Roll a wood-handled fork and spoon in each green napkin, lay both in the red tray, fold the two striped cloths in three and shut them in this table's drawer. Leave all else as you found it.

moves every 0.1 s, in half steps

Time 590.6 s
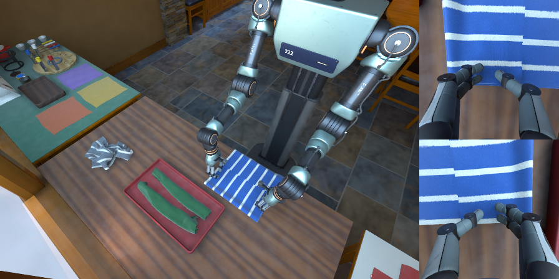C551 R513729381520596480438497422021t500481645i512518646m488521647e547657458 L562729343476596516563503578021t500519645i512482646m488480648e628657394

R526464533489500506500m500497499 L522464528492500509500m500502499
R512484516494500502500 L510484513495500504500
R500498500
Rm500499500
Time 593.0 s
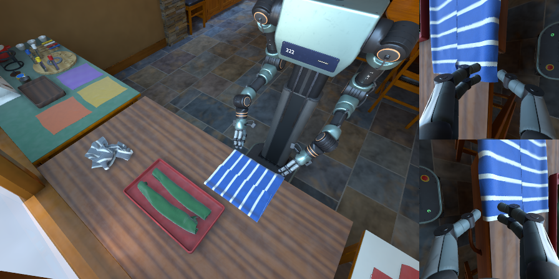C551 R545728421499578438447447434030t500476645i512523647m488523647e594657514 L595728382440578486553553566030t500524646i512477647m488477647e676658449

R506526508472500522500 L506526508472498522500
R502524506473500521500t500498500i500502500m500502500 L505524503473498521500t500502500i500498500m500498500
R499522506483500514500 L504522502483500514500
R500520503t500498500i500502500m500502500 L502520499491500505500t500502500i500498500m500498500
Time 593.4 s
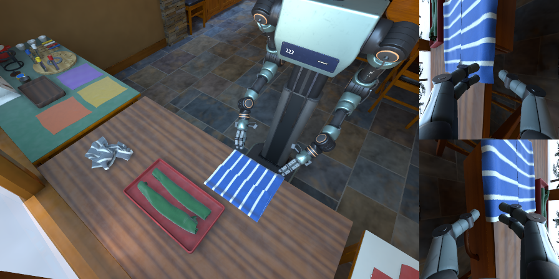C551 R546733422489566425455430445034t500474645i512525647m488525647e595655519 L596733383430566473544570556034t500526646i512475647m488475647e680655453

R496518495498500501500t500499500i500501500 L496518495
R495518494t500498500i500502500 L493518495
R493516491t500499500i500501500m500501500 L492516493t500501500i500499500
R493514491 L493514491
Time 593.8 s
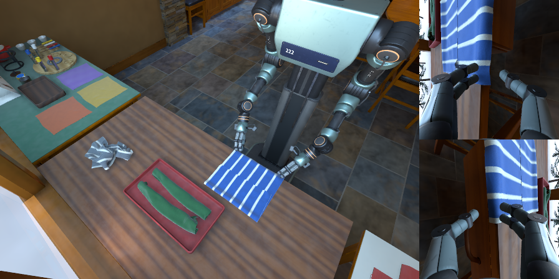C551 R545737421489565425456429445038t500472646i512527647m488526647e593656518 L595737382430565472544571555037t500528646i512473647m488474647e678657451

R495508494 L495508494
hold
hold
hold
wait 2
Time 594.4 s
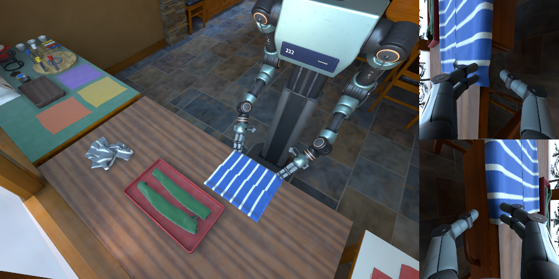C551 R544738420489565425456429445038t500472646i512527647m488527647e592657517 L594738381430565472544571555038t500528646i512473647m488473647e677657450

R498502497 L498500497
L498502497
hold
R500502500
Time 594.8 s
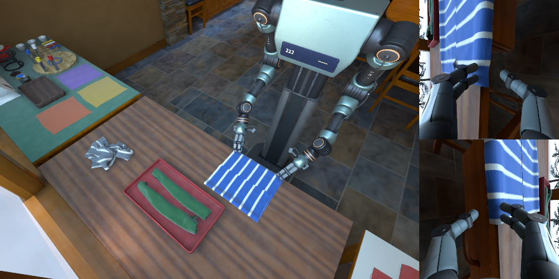C551 R544738420488565425456429445038t500472646i512527647m488528647e592657516 L594738380430565472544571555038t500528646i512473647m488473647e677658449

Rm500499500
hold
Rm500498500
R498500497t500498500i500502500m500500499 L496498498t500502500i500498500m500498500
R496498495 L493496495m500498499
R494496492t500496500i500504500m500503500 L493496491t500504500i500496500m500495499
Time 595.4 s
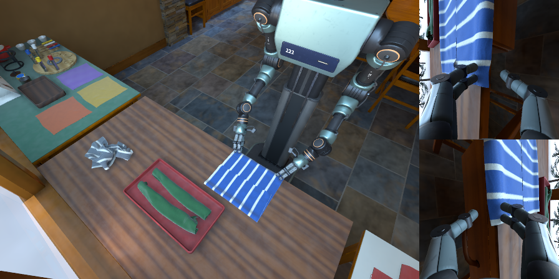C551 R544738420488565425456429445040t500471646i512528647m488528646e592657516 L594738380430565472544571555041t500529646i512472647m488472647e676658449

R493496491m500504500 L493496491m500497500
R491496489 L493496491
R490498487m500502500 L491496489
R489498486 L490498487i500499500
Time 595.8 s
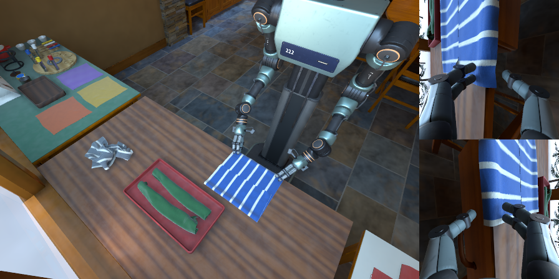C551 R542738417489565425456429445046t500468646i512531647m488531646e591658515 L592737378430565472544571555046t500532646i512469647m488468647e675659448

R487498487 L489500486
R490498490 L490500487
R493498491 L493498491
R496496495t500502500i500498500m500499501 L496496495t500498500i500502500m500501500
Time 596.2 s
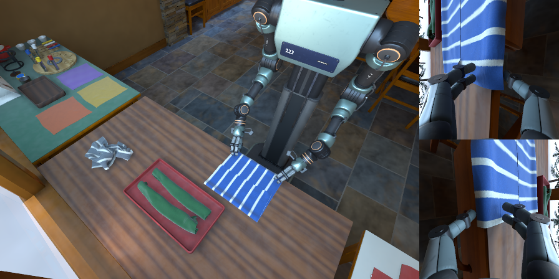C551 R540738415489565425456429445046t500468646i512531647m488531646e589660513 L590737375430565472544571555047t500532646i512469647m488468647e674660446

Rt500508499i500494499m500495500 L500494500t500492498i500506499m500506499
R502492503t500501500i500495500 L502492503t500495500i500505500m500505500
R504488505t500502500i500498500m500498500 L504490505t500495499i500503499m500504499
R504486505t500506499i500496500m500496500 L502486503m500501500
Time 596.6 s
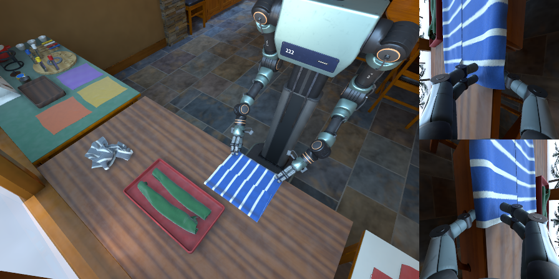C551 R540736415489565425456429445040t500470645i512527646m488528646e589659513 L590736375430566472544571555037t500527645i512473646m488473646e674660446

R504486505t500507498i500496499m500496499 L502486503t500495499i500504499m500504499
R502486503t500508498i500495499m500495499 L504486505t500494499i500504500m500504500
R502488503t500503501i500496500m500496500 L502488506t500494499i500505500m500505500
R501488502i500497501m500497501 L501488504t500494499i500505500m500505500
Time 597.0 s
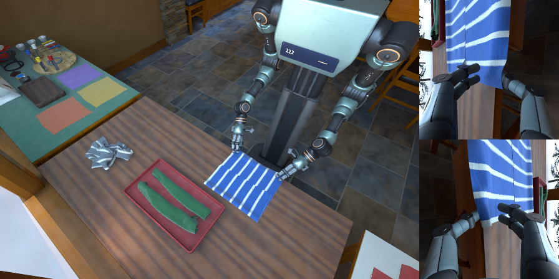C551 R541734416489565425456429445028t500478644i512522646m488523646e591658514 L591733376430566472544571555028t500522644i512477646m488477646e675659448

R501490502t500496502i500497501m500497501 L500490500t500498502i500503501m500503501
R500492500t500497500i500496500m500496500 L499490498t500499502i500503501m500503501
R499492498t500497500i500496500m500495500 L499492498t500498502i500503501m500504501
R499492498i500495500m500495500 L499492498t500495500i500504500m500505500
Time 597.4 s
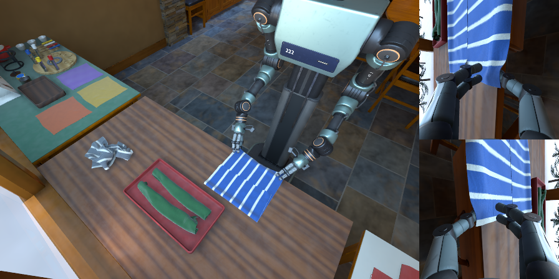C551 R541732416489565425456429445027t500475645i512518646m488519646e592658515 L591732376430566472544571555022t500520646i512481647m488481647e676658449

R499492498i500496500m500495500 L498492497t500498500i500505500m500505500
R499494498t500504499i500498499m500498499 L498492497t500493498i500504499m500504499
Rt500512497i500494498m500494498 Lt500492497i500504499m500504499
Rt500507500i500499500m500499500 Lt500491497i500503499
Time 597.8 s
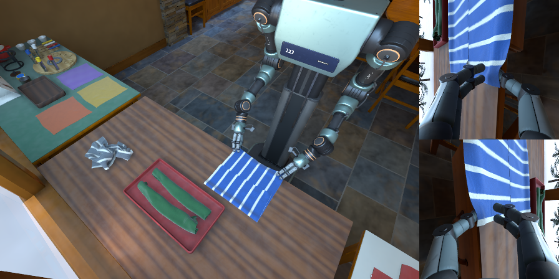C551 R540731416489565425456429445019t500478645i512514646m488515646e592658515 L591731376430566472545571555016t500518646i512485646m488486646e676658449

Rt500501500i500498500m500498500
Rt500502500i500497500m500497500 Lt500494498i500502499m500502499
Rt500503499 Lt500503502i500499501m500499501
Rt500504499 Lt500504502
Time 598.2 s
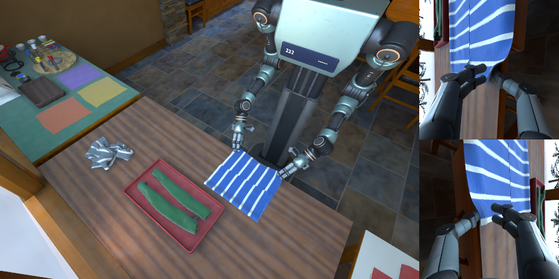C551 R541731416489565425456429445015t500480645i512511646m488512646e592658515 L590730376430565472544571555006t500511644i512487645m488488646e676658449

Rt500504499i500498500m500498500 L500500500
Rt500504499m500498500
Rt500504499i500498500
Lt500499500i500501500m500501500
Rt500505499m500499500 L500500500t500497499i500502499m500503499
R498502497 L498502501t500494497i500505498m500505498
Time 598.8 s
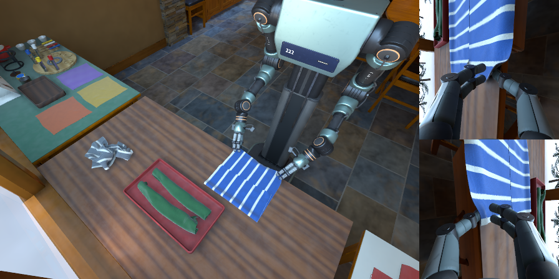C551 R541731416489566425456429445010t500481645i512508645m488509645e592658515 L590731376430565472544571555009t500513645i512487646m488488646e676658449

R499502496i500499500m500499500 L498504501t500489496i500508497m500509497
R499502496m500499500 L498504501t500485493i500511495m500512495
R498504494t500504499i500499500m500499500 L500504500t500485493i500512495m500512495
Lt500487493i500511496m500511495
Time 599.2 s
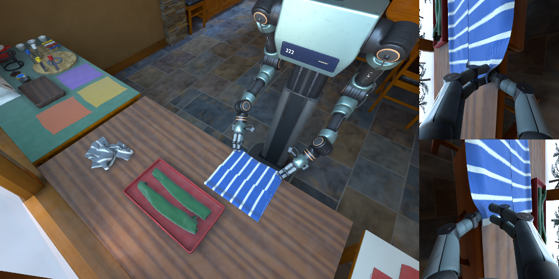C551 R541732416489566425456430445007t500483644i512507645m488508645e592658515 L590732376430565472544571555000t500505642i512493644m488493644e675658449

R498502494i500499500m500499500 L500502500t500489495i500510497m500510496
Li500509497
Rm500499500 Lt500487494i500510496m500511496
Rt500503500i500499500 L499500498t500486493i500511495m500512495
hold
Rm500499500 Lt500486492i500512495m500513494
Rt500504499i500499500
Rm500499500
hold
Rm500499500 Lt500485492
Ri500499500
Rt500504499
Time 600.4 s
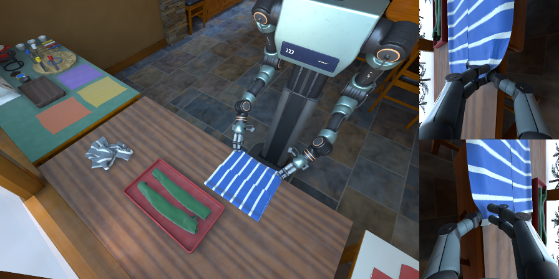C551 R541732416489566425456430444003t500484644i512504645m488505645e592658515 L590732376430565472544571555000t500505643i512494645m488494645e675659449

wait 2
R496500495
R495500497i500501500
Rt500503500i500504500m500504500
R495500497500502503500t500499501i500510501m500510501
Rt500500501i500508501m500508501
R496500498t500495501i500511501m500511501
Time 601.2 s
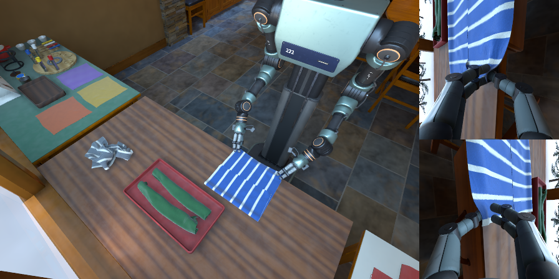C551 R541732416488566426456429445011t500484645i512511646m488512646e592658515 L590732376430565472544571555000t500505643i512494645m488494645e675659449

R496500498498500501500t500498501i500505501m500504501
R499498498t500497500i500504500m500504500
R500496500t500499500i500500501m500499500
R500494500t500501500i500499500m500499500 L500500500
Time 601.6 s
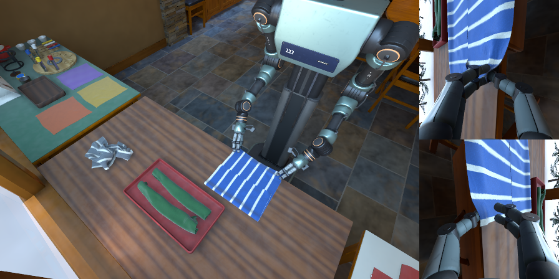C551 R541732416488565425456429445019t500481646i512517647m488517647e592658515 L590732376430565472544571555000t500505643i512494645m488494645e675659449

R500494500t500501500m500499500
R500492500t500503499i500497499m500498500
R498494497t500507498i500495499m500496499
R496494495i500495499
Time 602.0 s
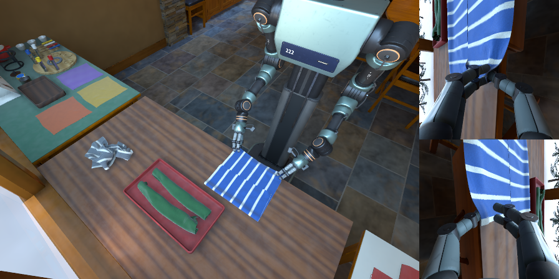C551 R541731416488565425456429445016t500482646i512514646m488515646e593657515 L590732376430565472544571555000t500505643i512494645m488494645e675659448

R495496494m500497499
R494496492t500506498i500497499m500497499
R498502497t500504499i500497499m500497499
R500502500t500501502i500499501m500498501
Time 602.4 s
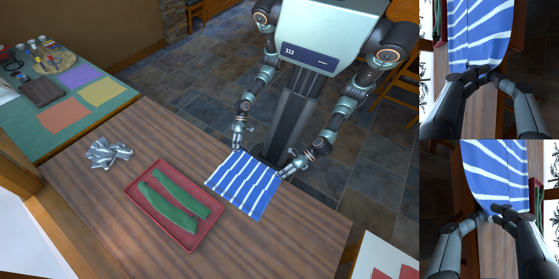C551 R540730415488565425456429445005t500489644i512510645m488511645e592658514 L590732376430566472544571555000t500505643i512494645m488494645e675659448

R503504500t500500501i500499500m500499500
R502504499t500508497i500493498m500493498
Rt500518491i500485494m500486494
R500502500t500518491i500485494m500486494
